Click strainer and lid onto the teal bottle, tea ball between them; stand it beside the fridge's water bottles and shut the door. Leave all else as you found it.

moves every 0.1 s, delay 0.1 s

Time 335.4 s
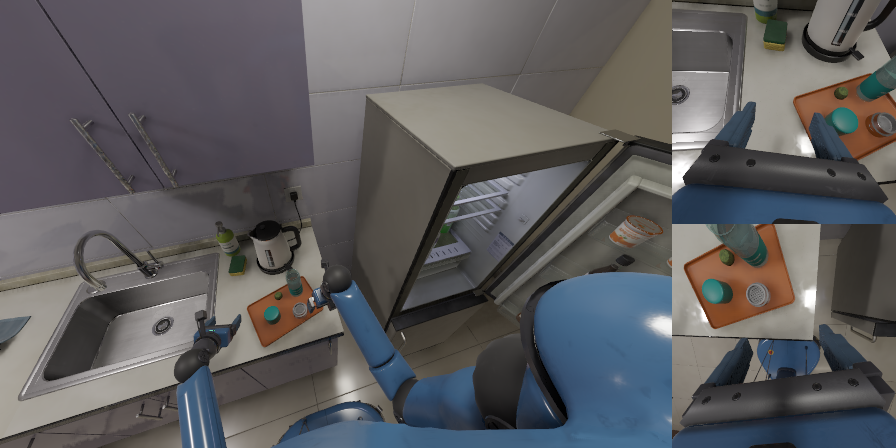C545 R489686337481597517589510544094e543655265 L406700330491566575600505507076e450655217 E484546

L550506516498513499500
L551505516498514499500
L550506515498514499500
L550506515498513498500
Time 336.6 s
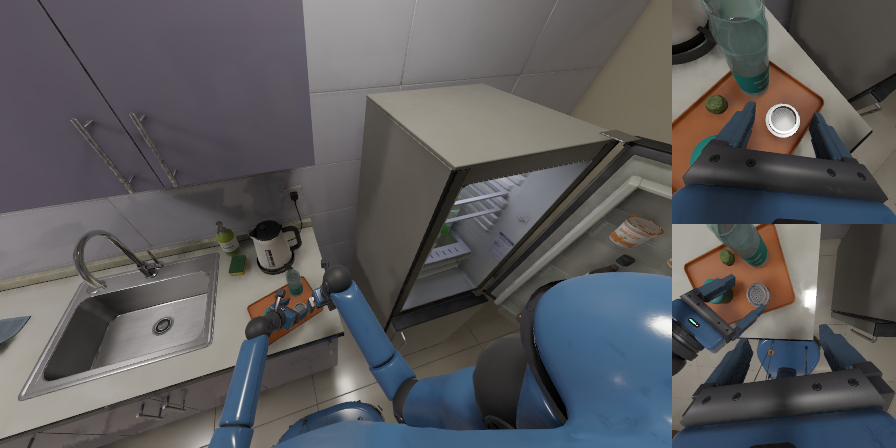C545 R489686337481597517589510544094e543655264 L462714347533571562588500452076e444655232 E484546

hold
hold
L503503503
L505507506
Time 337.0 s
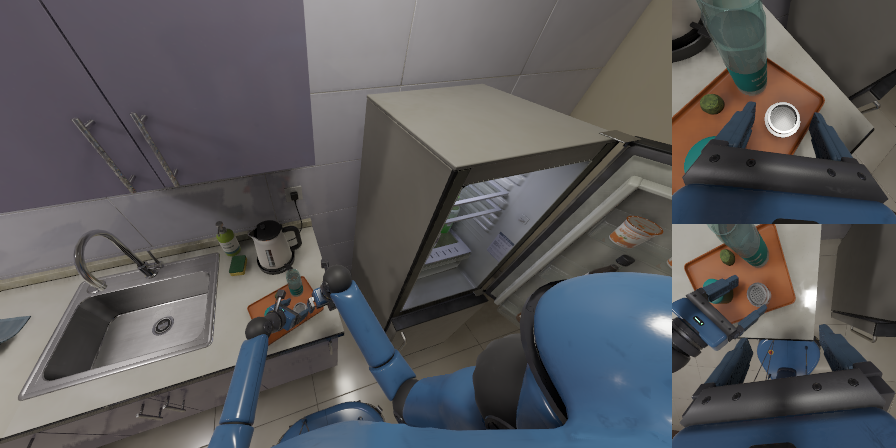C545 R490686337481597517589510544094e543655265 L463715347535570562588500452076e444655234 E484546

L505511507
L503512505
L502508502
hold
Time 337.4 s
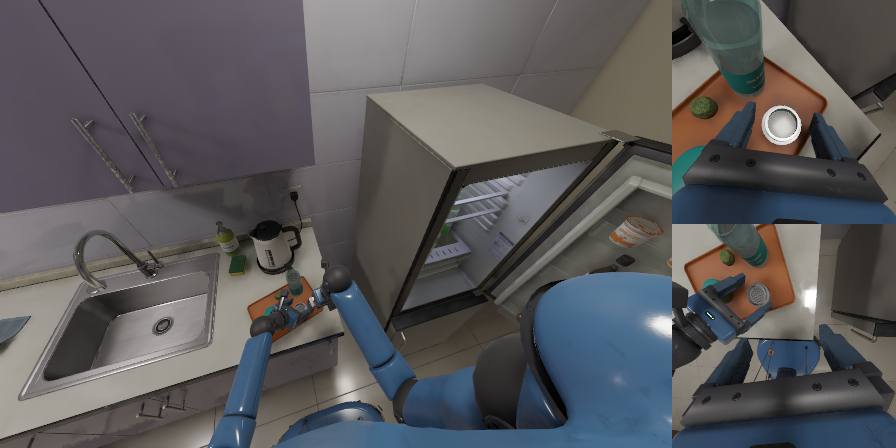C545 R489686337481597517589510544094e543655264 L464719349535571562588500452076e444655236 E484546

hold
L500499500500500500460
L500500500
hold
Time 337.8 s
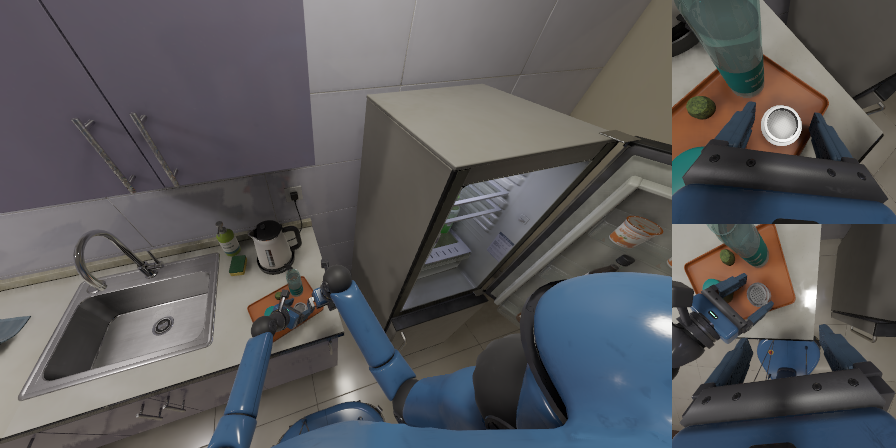C545 R489686337481597517589510544094e543655265 L465720350535570562588500452076e444655237 E484546

hold
hold
hold
hold
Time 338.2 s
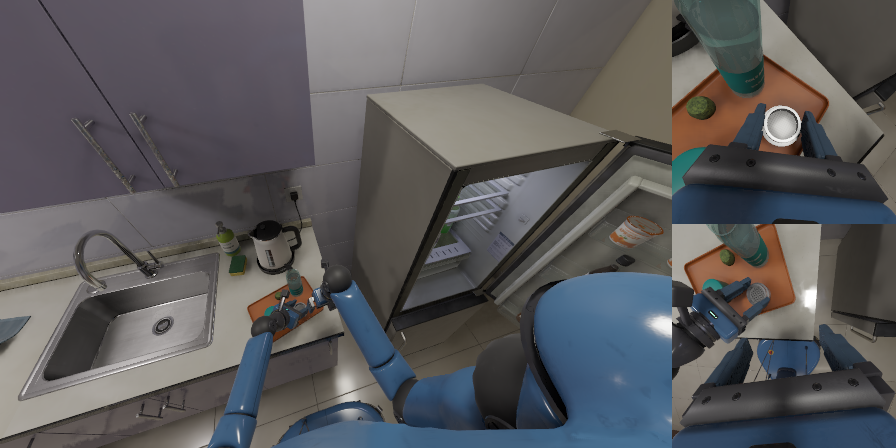C545 R489686337481597517589510544094e543655264 L465720350535570562588500452050e444655237 E484546

hold
L499486498
L497471495
L496459493
L495451493500501500500
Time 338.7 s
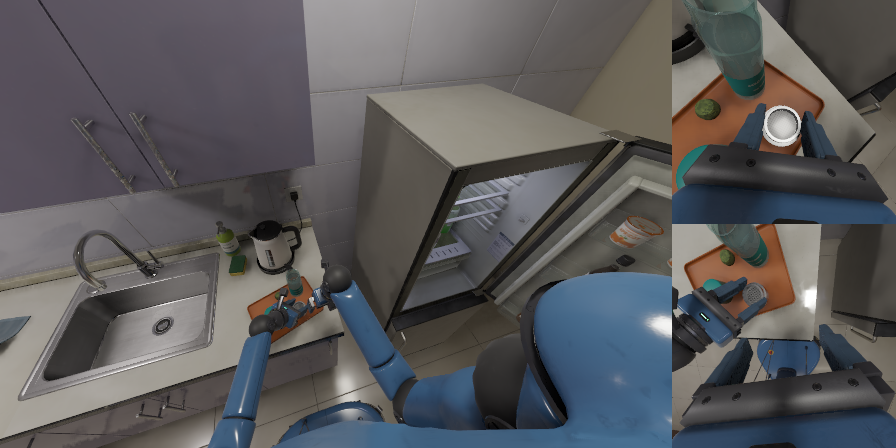C545 R490686337481597517589510544094e543655264 L464714349534571562588500452050e444655234 E484546

L491447498
L486449505
L481454517
L477461526
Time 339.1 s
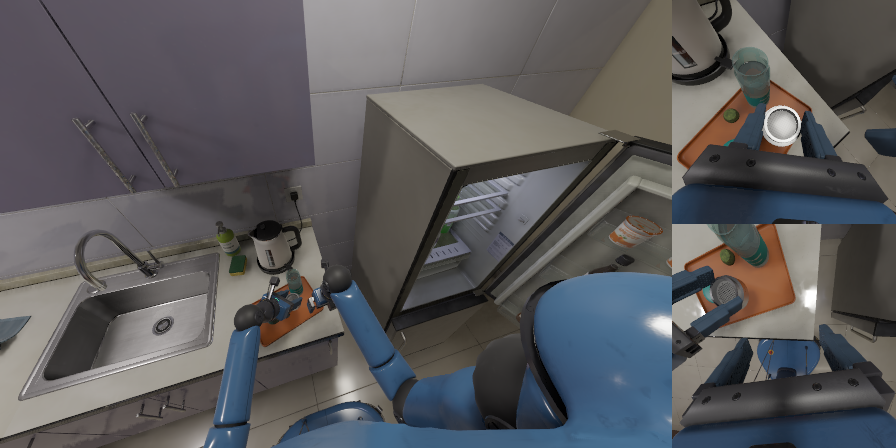C545 R489686337481597517589510544094e543655265 L460692348535571562587500451050e444655232 E484546

L479473526
L484484521
L492492511
hold
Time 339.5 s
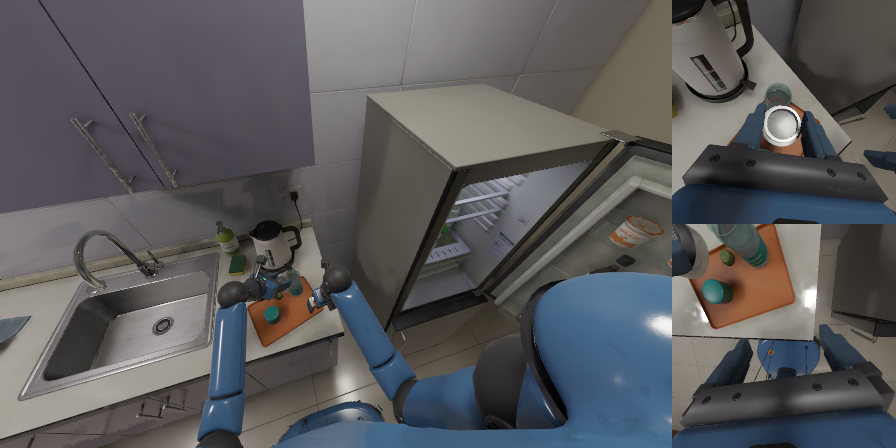C546 R490686337481597517589510544094e543655264 L451679358535571561587500451050e442654244 E484546

L500499499
hold
L501500502500500501500
L505501510496500502500
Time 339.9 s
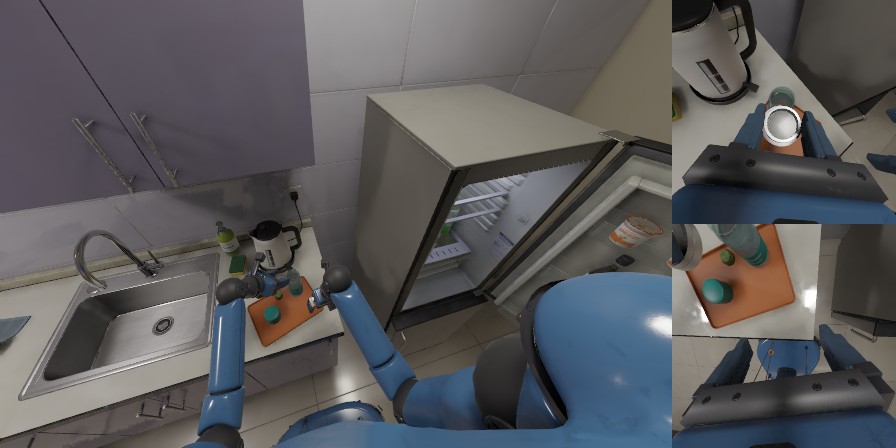C545 R489686337481597517589510544094e543655265 L451679359535571562587500451050e442654246 E484546

L510502519492500504500
L514503527489500506500
L517503531487500508500
L516503528487500508500
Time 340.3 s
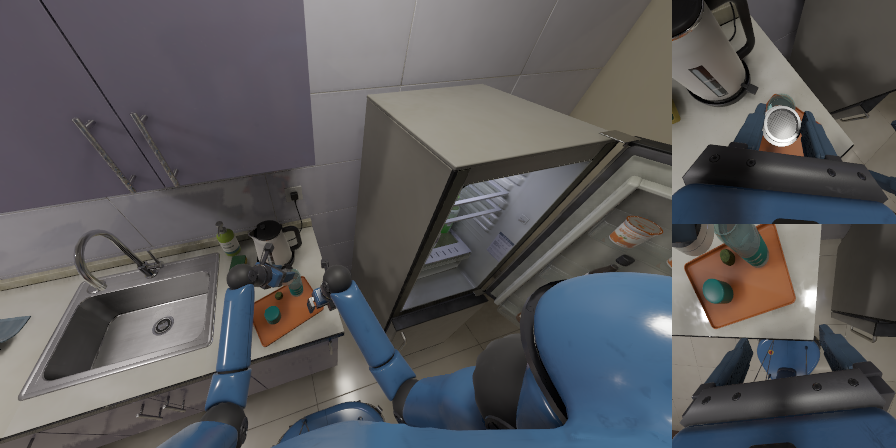C545 R490686337481597517589510544094e543655265 L455680366531578554587500451050e442651257 E484546

L512504521489500506500
L506507511492500504500
L502509503494500504500
L500508499
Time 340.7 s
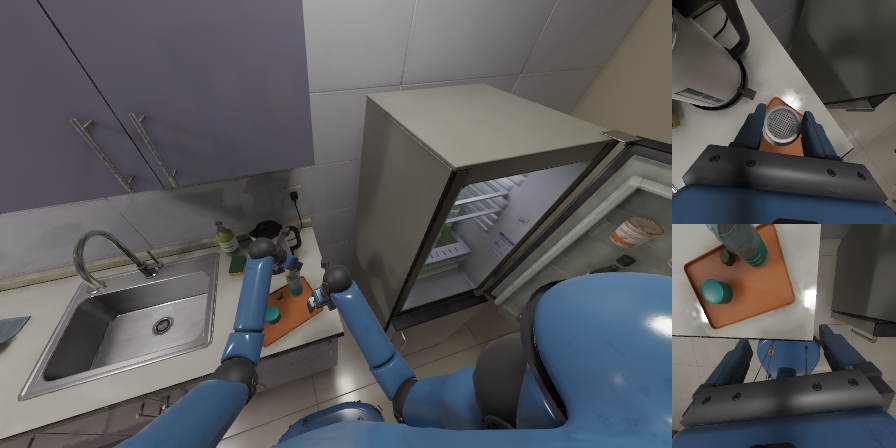C546 R489686337481597517589510544094e543655264 L460682376523589540587500451050e445643273 E484546

L499505498
L498503497
L498501496
L498501496504500497500
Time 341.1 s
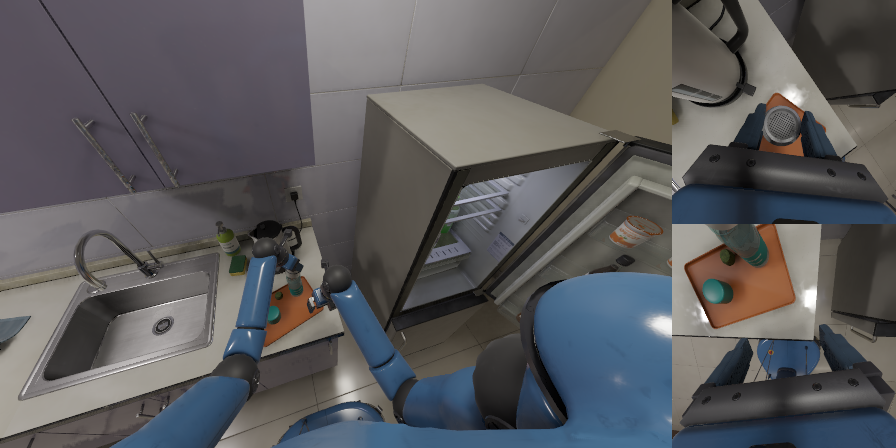C545 R490686337481597517589510544094e543655265 L460685375521590537587500451050e446643274 E484546

L498502496508500495500
L497502495512500493500
L497501495515500492500
L498501495514500492500
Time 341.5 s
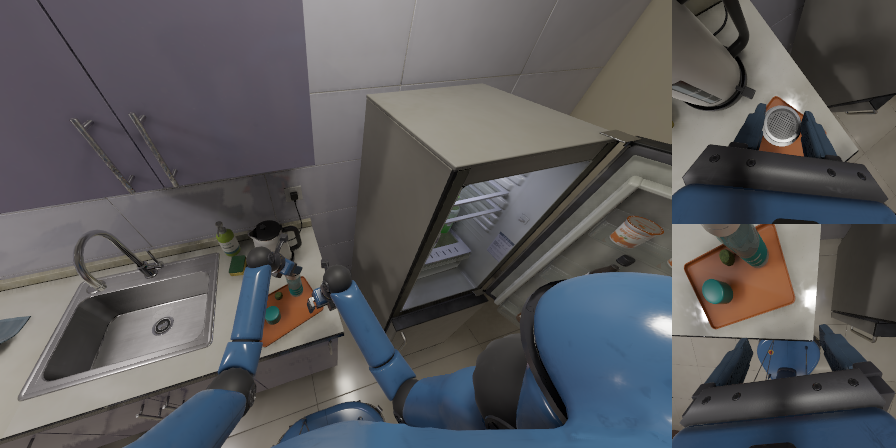C545 R489686337481597517589510544094e543655264 L459686374527584547587500451050e444647267 E484546

L499502497512500493500
L499503499508500496500
L500504500503500498500
hold
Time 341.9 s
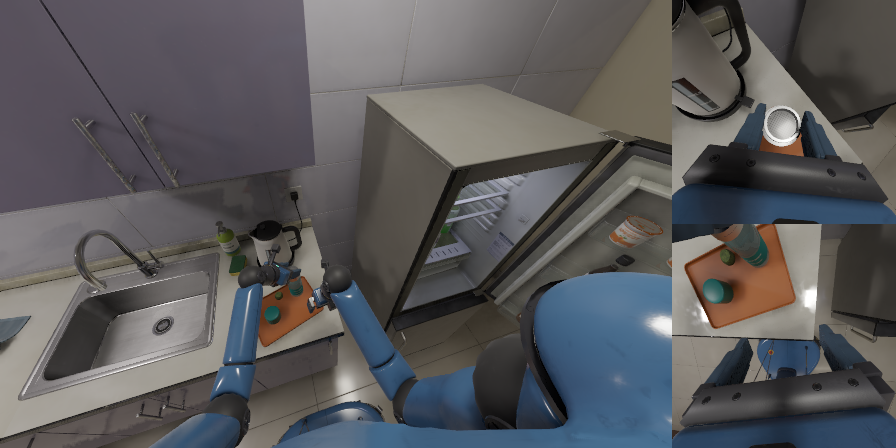C545 R490686337481597517589510544094e543655265 L458687373534571561587500451050e443651257 E484546

hold
hold
L500503499501500500500
L500507499
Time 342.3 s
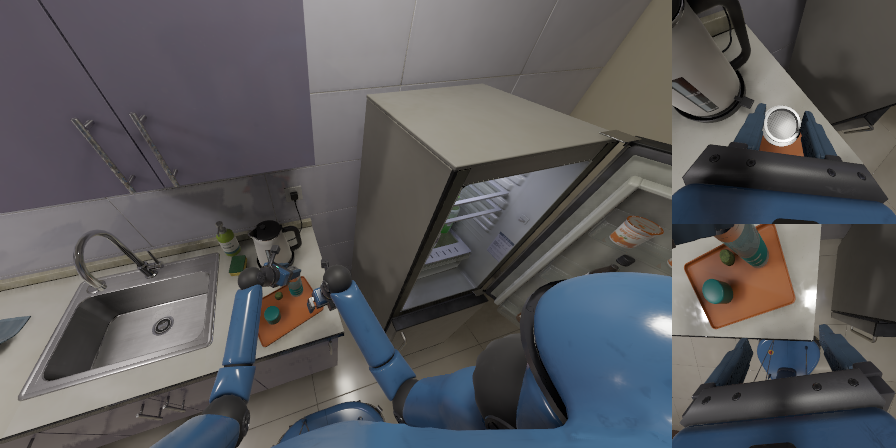C545 R489686337481597517589510544094e543655264 L458687373535571561587500451050e442651257 E484546

L500511499
L500515499
L500518499
L500521499
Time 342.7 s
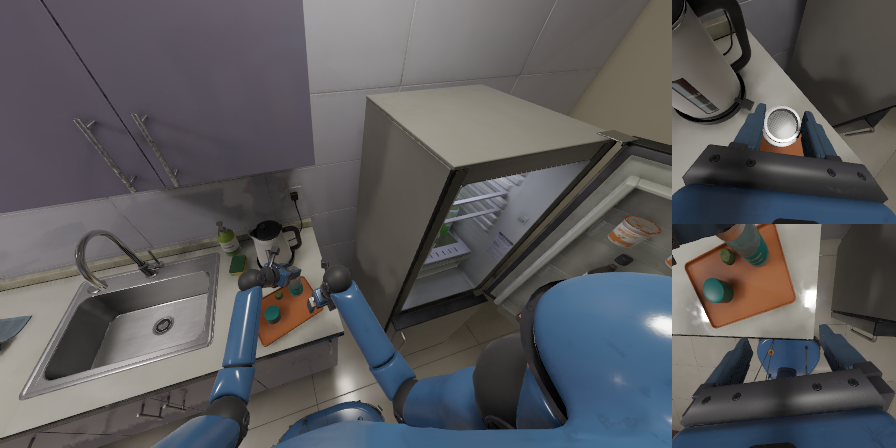C545 R489686338481597517589510544094e543655266 L458688374535569563587501451050e442651258 E484546

L500520499
hold
L500512499
L500506499
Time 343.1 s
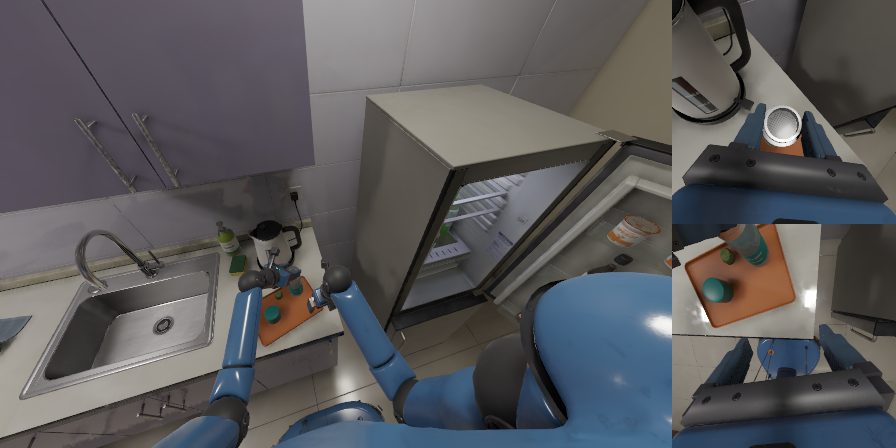C545 R489686338481597517589510544094e543655266 L458689374536568564587501451050e442651258 E484546

L500498500
L500492500
L500490500
hold
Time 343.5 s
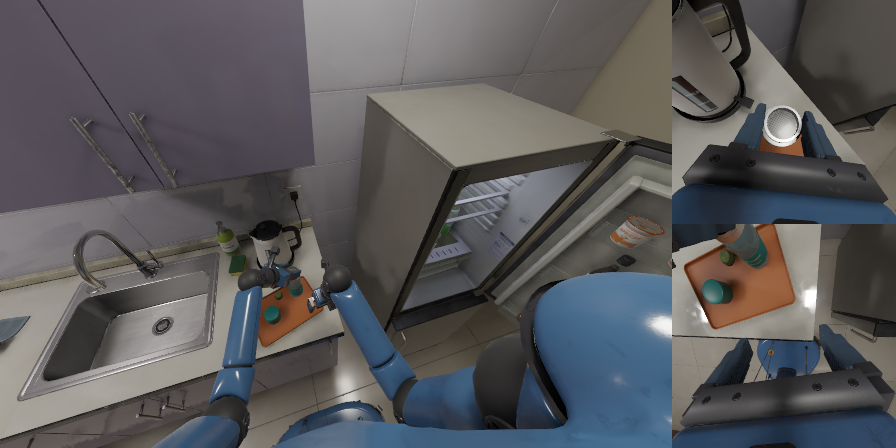C546 R490686337481597517589510544094e543655264 L458688372535571561587500451050e443651256 E484546

hold
hold
hold
L500499500
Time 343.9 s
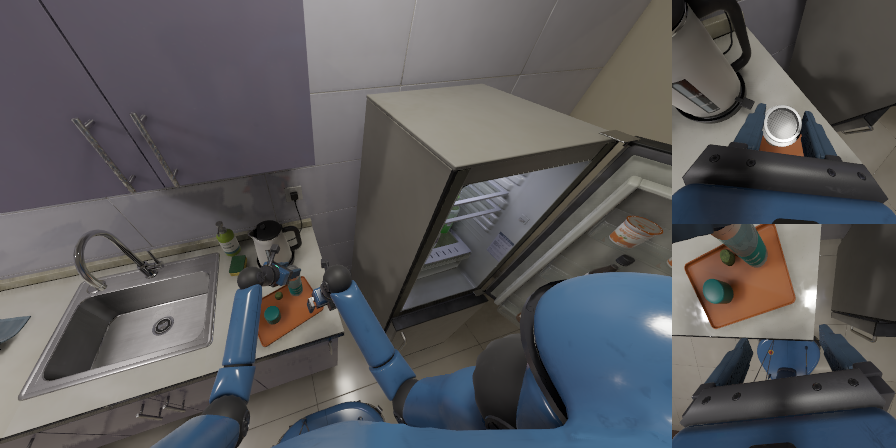C545 R489685337481597517589510544094e543655265 L458686373535571562587500451050e442651257 E484546

hold
L500502499
L500504499
L500504499
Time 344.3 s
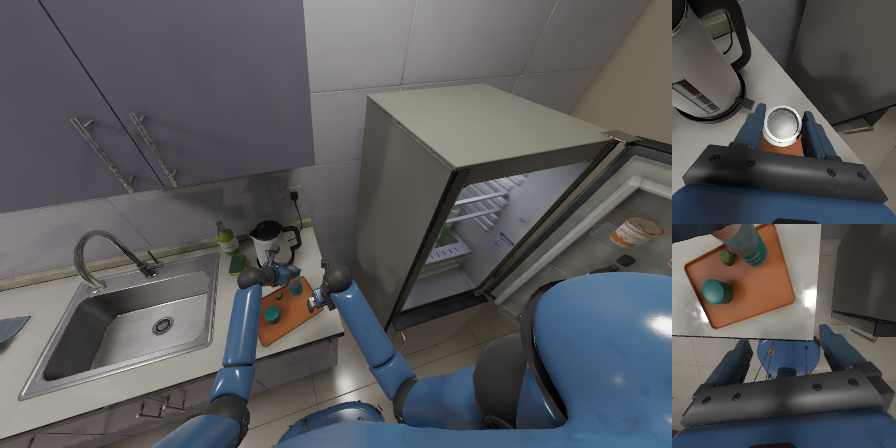C545 R490686337481597517589510544094e543655264 L458687373535571562587500451050e443651256 E484546

L500503499500500500526
hold
hold
hold
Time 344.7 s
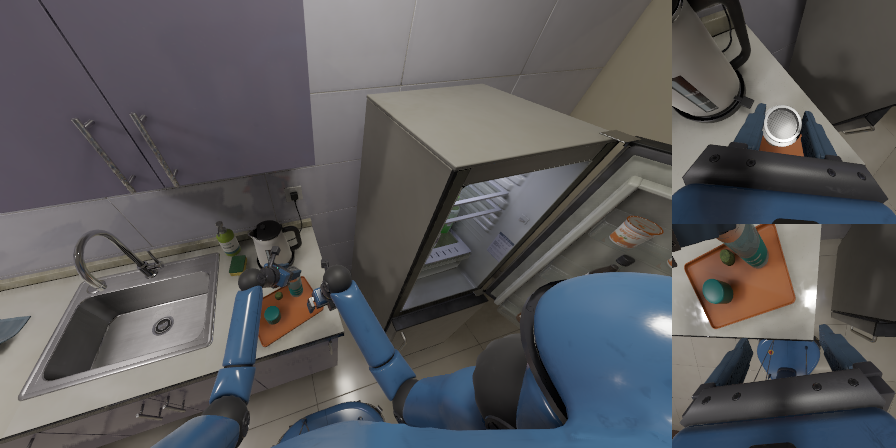C545 R490686337481597517589510544094e543655264 L458688373535571562587500451050e442651257 E484546

hold
hold
hold
hold
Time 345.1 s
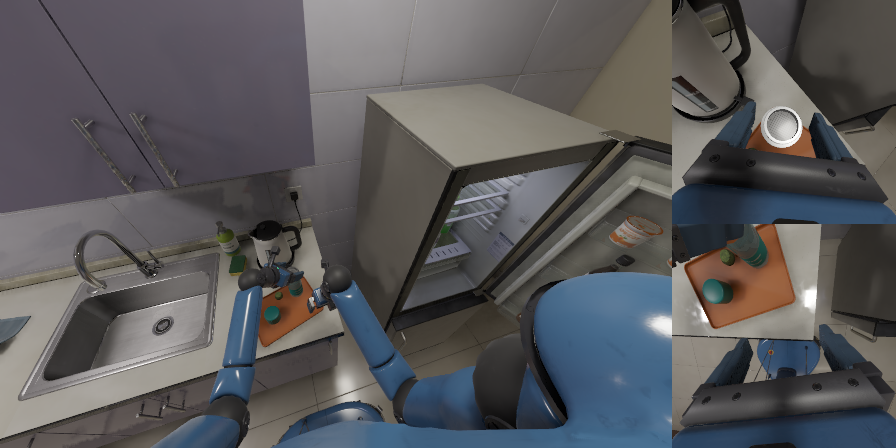C545 R489686337481597517589510544094e543655265 L458688373535570562587500451076e442651257 E484546

L495498490499501500500
L489496478499502501500
L482495468499502501500
L477497462498503502474
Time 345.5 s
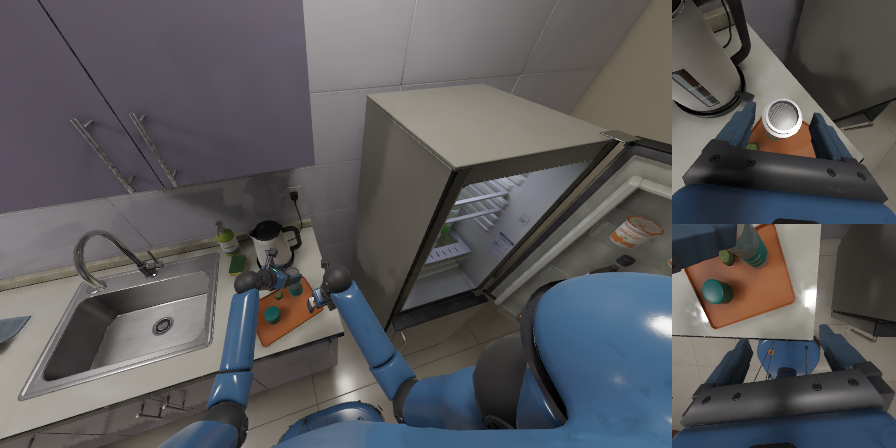C545 R489686337481597517589510544094e543655264 L456688368535571561586500450076e442652253 E484546

L474509467496505502500
L474523478496506502500
L479535496496505503500
L485542512496505503500
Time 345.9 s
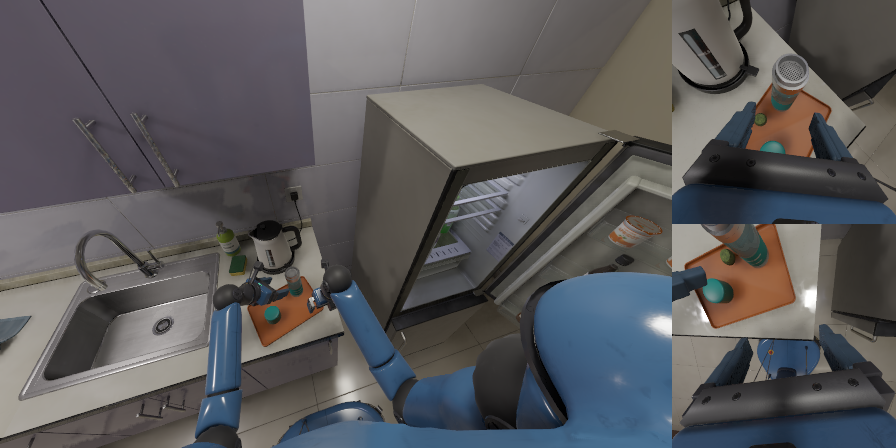C545 R489686337481597517589510544094e543655265 L445691355537575555583500444076e440654245 E484546

L489543520497504502500
L491541520497503502500
L494532516498503502500
L496521510499502502500
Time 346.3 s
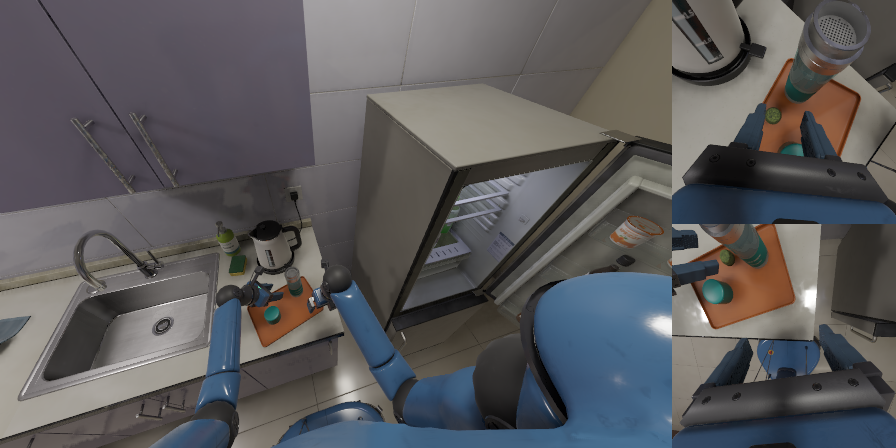C545 R490686337481597517589510544094e543655264 L439710361538579549579500439050e437650256 E484546

L498511504
hold
L500499500
hold
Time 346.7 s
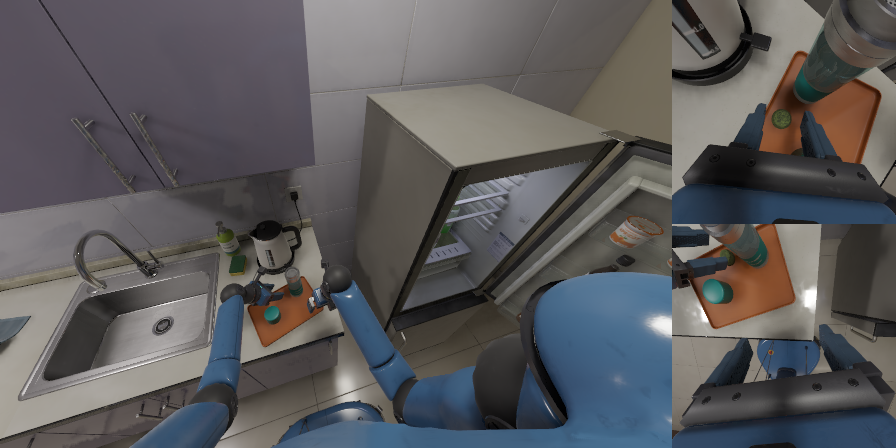C545 R490686337481597517589510544094e543655265 L438716364538580547578500437050e436648262 E484546

hold
L500500500
L501504501
L503511503
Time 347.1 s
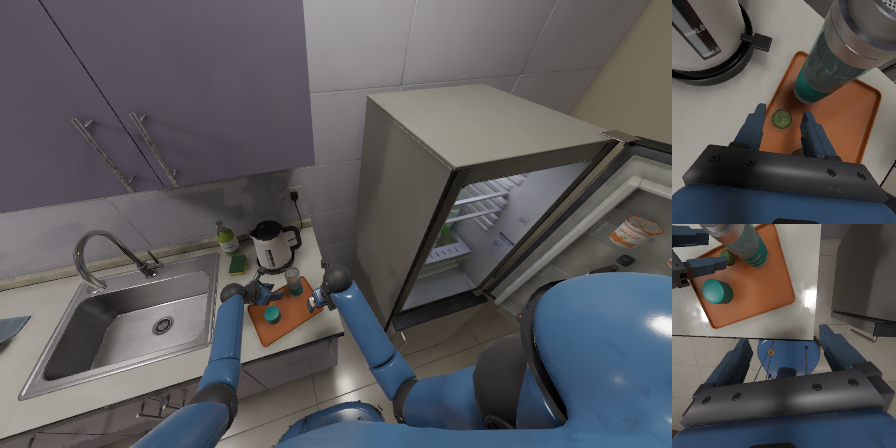C545 R490686337481597517589510544094e543655264 L438716364538580547578500437050e435648262 E484546

L503515504500500500497
L503516505
L503512503
L501505501500500500497
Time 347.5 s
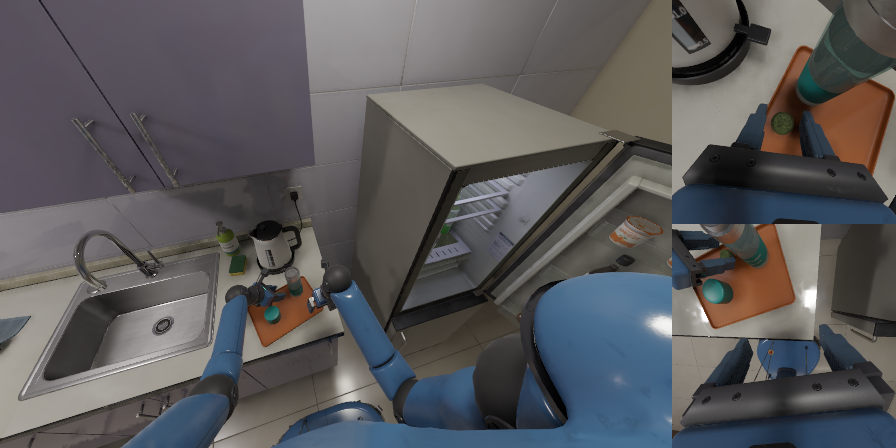C545 R489686337481597517589510544094e543655265 L440723366538580547578500437047e435647266 E484546

hold
L500500500500500500497
hold
L500500500500500500497
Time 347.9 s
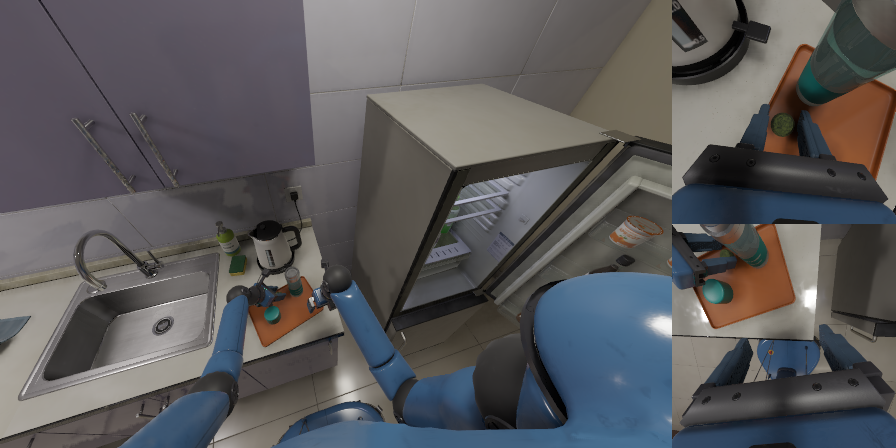C545 R490686337481597517589510544094e543655265 L440723366538580547578500437041e435646267 E484546

hold
L500500500500500500497
hold
L500499500500500500497
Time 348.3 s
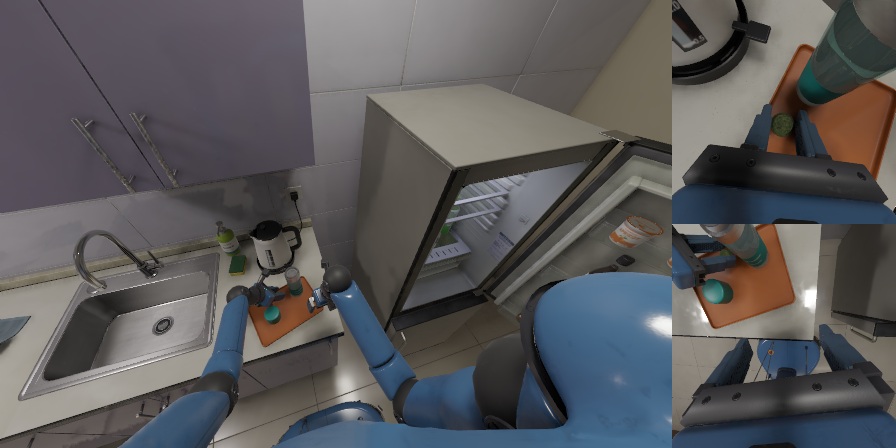C545 R489686337481597517589510544094e543655264 L440724366538580547578500437034e435646267 E484546

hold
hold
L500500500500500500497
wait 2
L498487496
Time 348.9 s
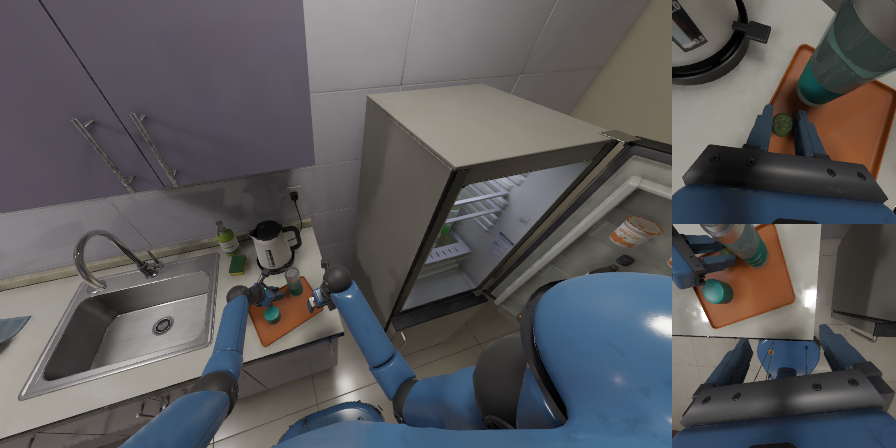C545 R489686337481597517589510544094e543655264 L440724366538580547578500437032e435646267 E484546

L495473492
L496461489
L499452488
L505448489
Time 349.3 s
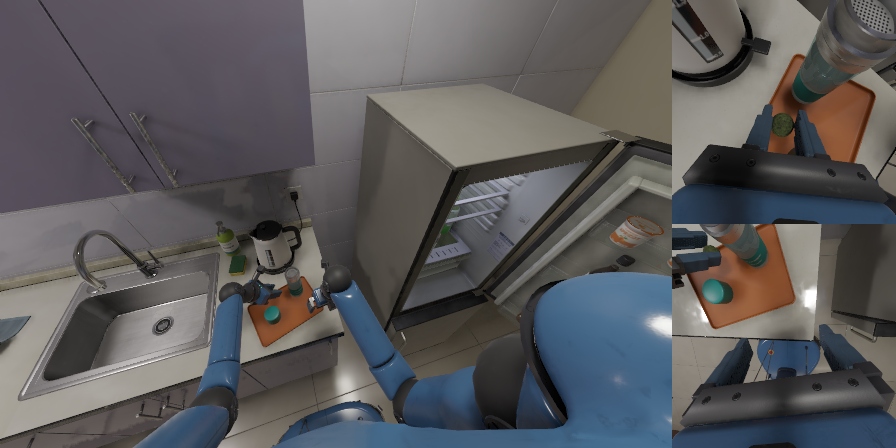C545 R490686337481597517589510544094e543655264 L438710363538580547578500437033e436649260 E484546

L510448492
L515449494
L518453495
L516462496
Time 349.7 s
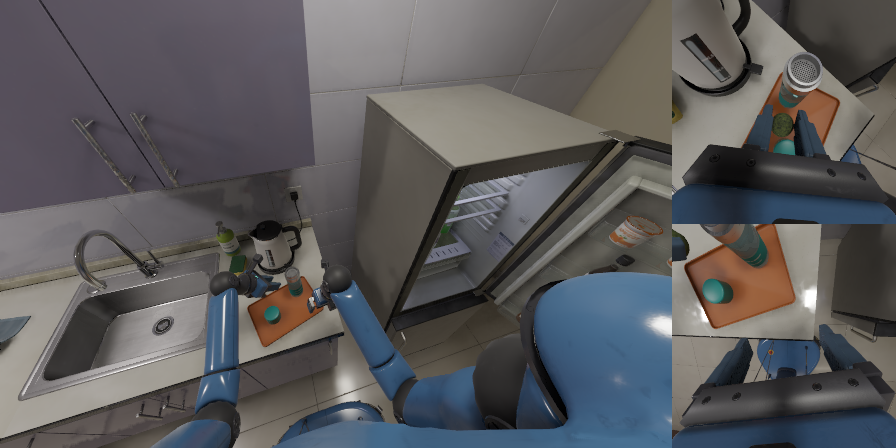C545 R489686337481597517589510544094e543655265 L443688359537580547578501437032e438651254 E484546

L511472497
L506485499
L502495500
hold
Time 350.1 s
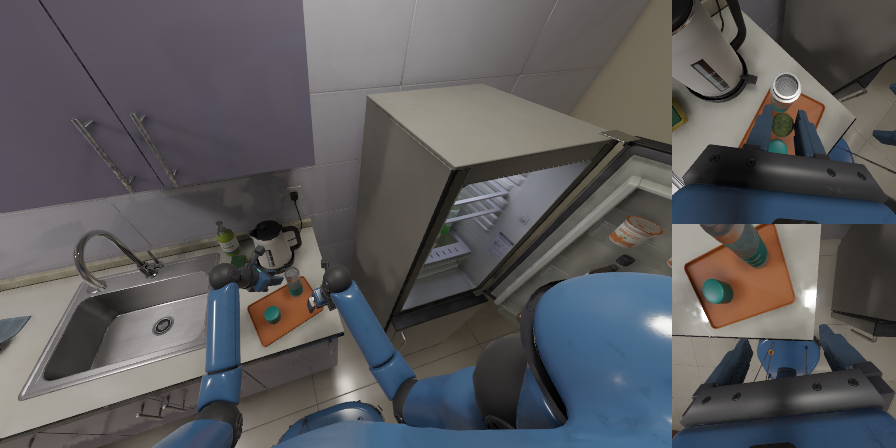C545 R489686337481597517589510544094e543655265 L447678358538580547578500437032e439651255 E484546

hold
L507501509
L515503518
L521504525
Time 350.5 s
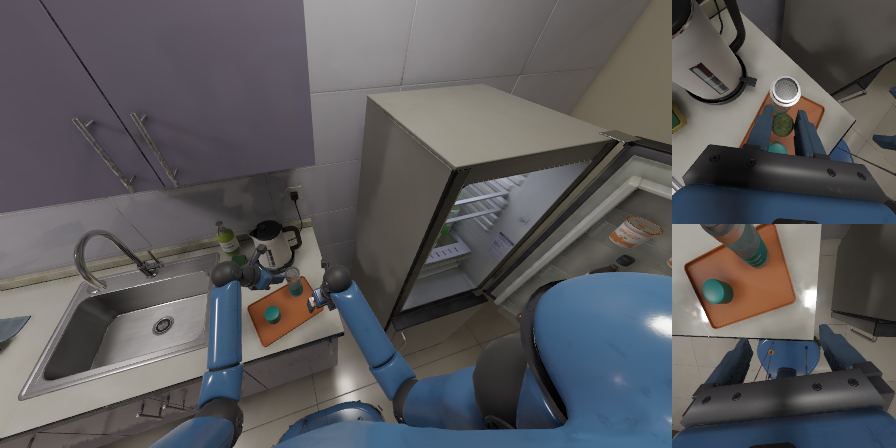C545 R490686337481597517589510544094e543655265 L450679362538580547578500437032e440650258 E484546

L523506528
L519507523
L512509515
L505511506
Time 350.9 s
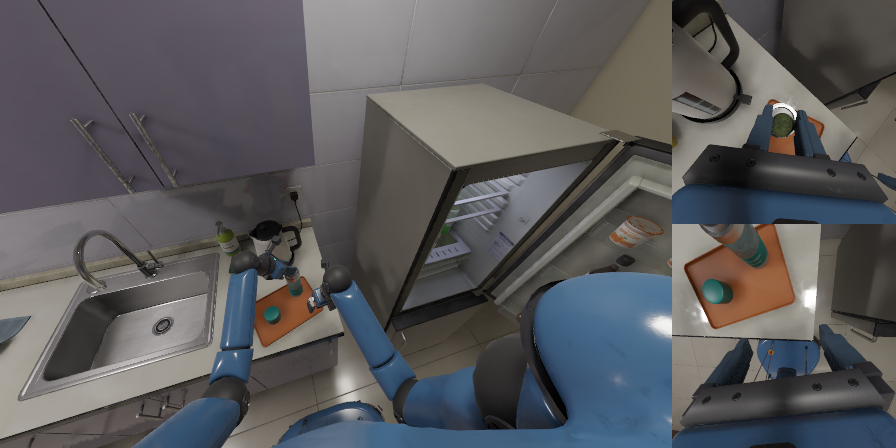C545 R489686337481597517589510544094e543655264 L458681371538580547578500437032e441648264 E484546

L501511501500500500540
L500507499500500500540
L500501500500500500540
L500500500500500500540
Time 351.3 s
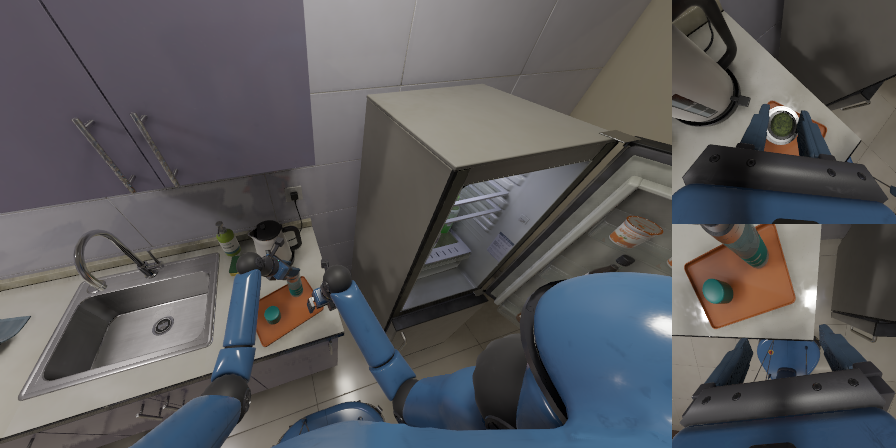C545 R490686337481597517589510544094e543655265 L458685372538580547578500437047e442647266 E484546

L500500500500500500527
hold
hold
hold
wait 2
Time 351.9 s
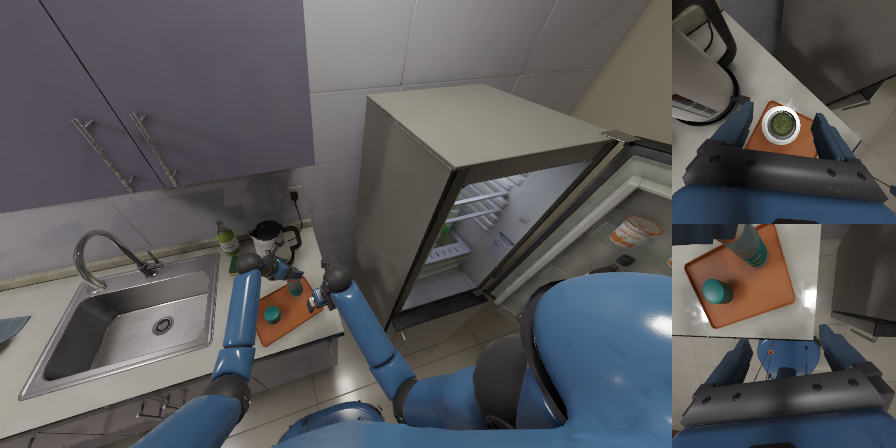C545 R490686337481597517589510544094e543655265 L458685372538580547578500437081e442647266 E484546

L493502490500499500500
L484506479501497500500
L479515471503494499500
L477524467504490498500
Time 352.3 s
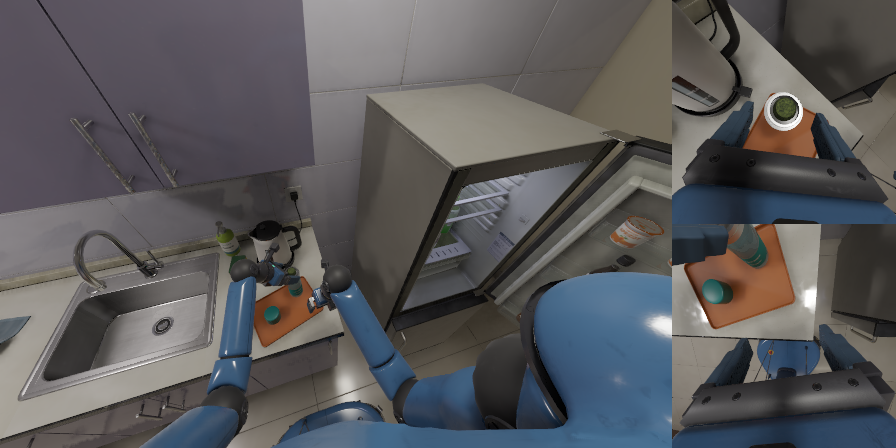C546 R489686337481597517589510544094e543655264 L454687366536579549580501439081e441649260 E484546

L476530465504488497500
L477532466504487497500
L478532467505487498500
L479531469505488498500
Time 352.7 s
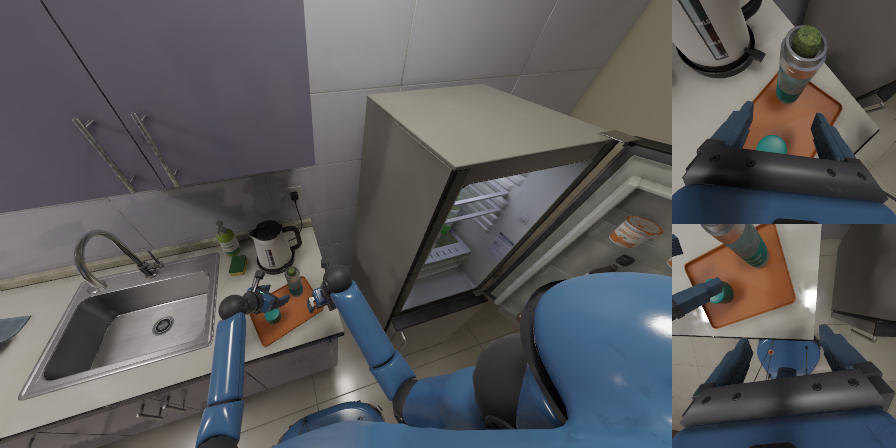C545 R490686337481597517589510544094e543655265 L444701352530575560589500455081e442654241 E484546

L482525474503490498500
L487517481502493499500
L493509490
L498503497500499500500
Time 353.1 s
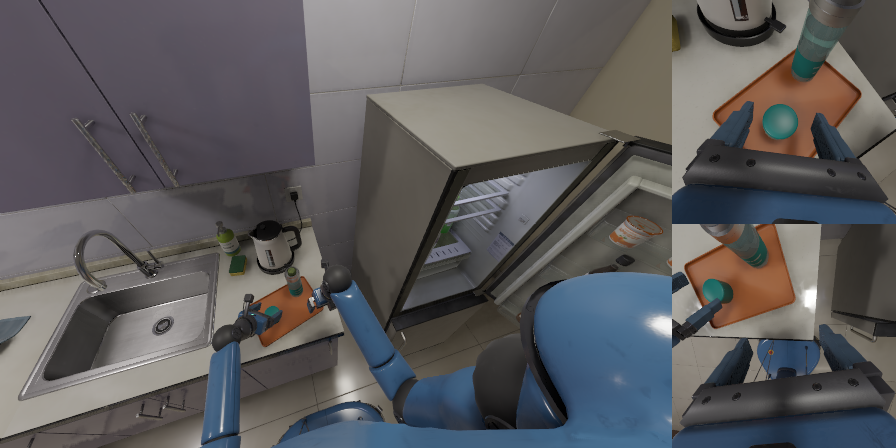C545 R489686337481597517589510544094e543655265 L436710341523571567594500467081e444655227 E484546

hold
hold
L501507503
L501514504
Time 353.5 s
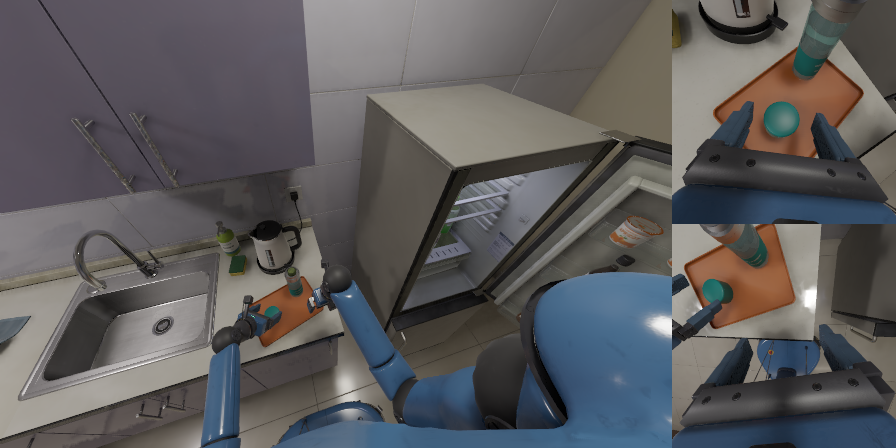C545 R489686337481597517589510544094e543655264 L436711341523571567595500467081e445655226 E484546

L502518505
L502519505
L502518505
L501514504
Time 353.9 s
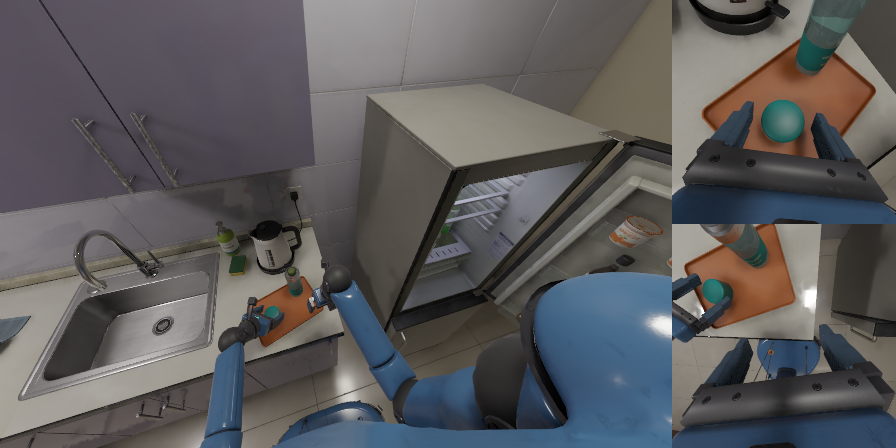C545 R490686337481597517589510544094e543655265 L437719344523571566594500467081e444655230 E484546

L501508502
hold
hold
L500499500501500500463
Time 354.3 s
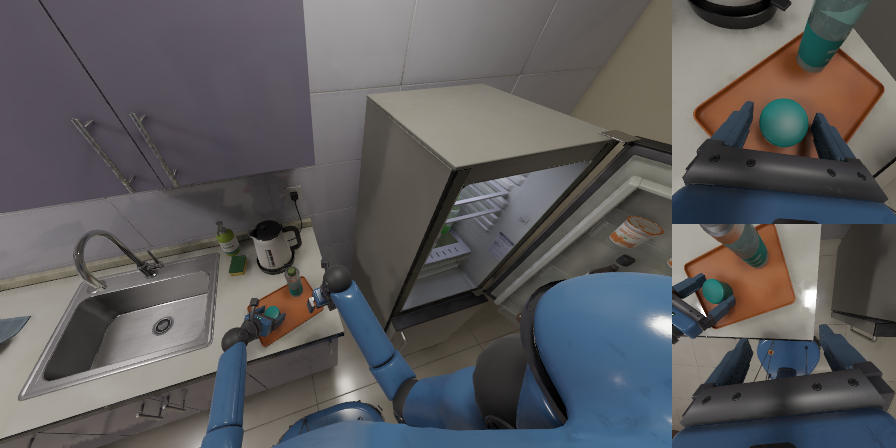C545 R489686337481597517589510544094e543655264 L437722345523571567595500467081e443655232 E484546

hold
hold
hold
hold
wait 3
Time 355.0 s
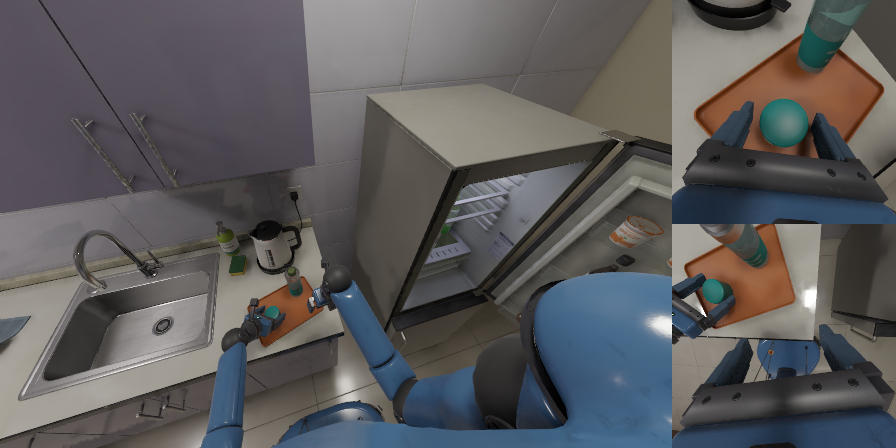C545 R489686337481597517589510544094e543655264 L437722345523570567595500467081e443655232 E484546

hold
hold
hold
hold
L500489500
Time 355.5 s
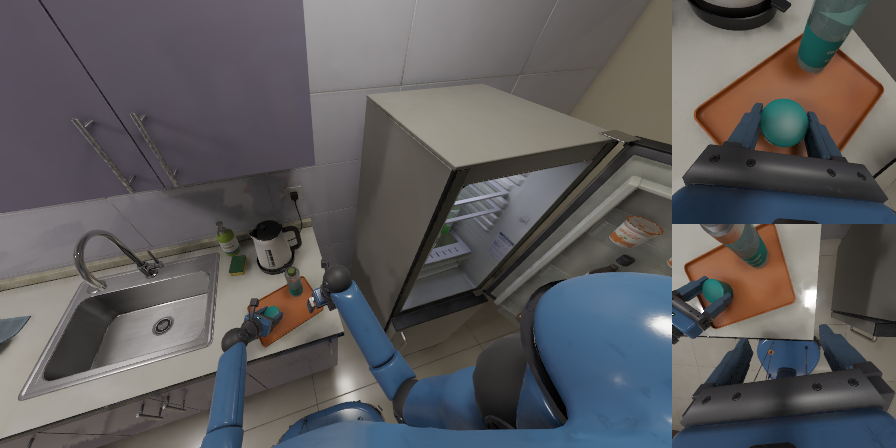C545 R489686337481597517589510544094e543655265 L437722345523570567595500467058e443655232 E484546

L501477500
L503466501
L505458504
L509455507
